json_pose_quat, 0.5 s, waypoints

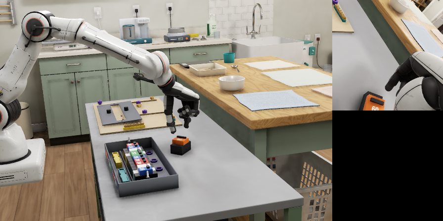R 711 -96 105, 0 -1 -100, 84 54 0, 31, tips 21 30 177, 21 103 178, 9 61 106, -14 57 94, -31 56 85. Base. Camera 337 -1584 605, 20 94 -27, 97 -23 -5
{"arm": {"position": [0.711, -0.096, 0.105], "rotation": [0.005, 0.479, 0.878, -0.004], "gripper": 0.031, "thumb": [0.021, 0.030, 0.177], "index": [0.021, 0.103, 0.178], "middle": [0.009, 0.061, 0.106], "ring": [-0.014, 0.057, 0.094], "little": [-0.031, 0.056, 0.085]}, "base": [0.000, 0.000, 0.000]}

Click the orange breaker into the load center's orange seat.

{"arm": {"position": [0.711, -0.096, 0.093], "rotation": [-0.001, 0.386, 0.922, 0.002], "gripper": 0.030, "index": [0.022, 0.103, 0.178], "little": [-0.030, 0.056, 0.085]}}
